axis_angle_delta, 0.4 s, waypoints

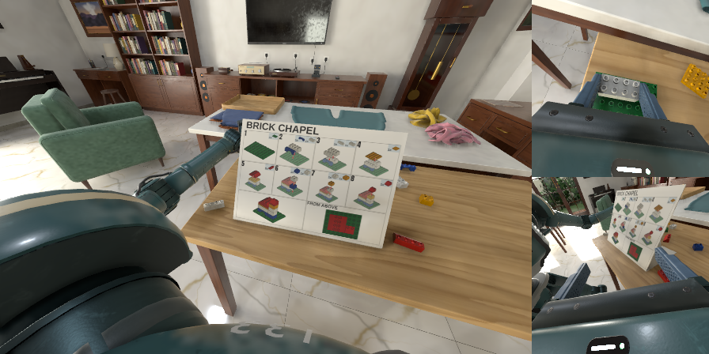R 396 -204 978, 10 98 -19, 99 -10 3, 110. L 649 527 798, 73 26 -63, 34 -94 1, 62. Base. Head 36 37. Camera 100 51 1199, 65 47 -61, 59 -81 0

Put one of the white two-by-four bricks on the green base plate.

right position: 0.0 0.0 0.0
left position: 0.0 0.0 -0.3; gripper: 5.1
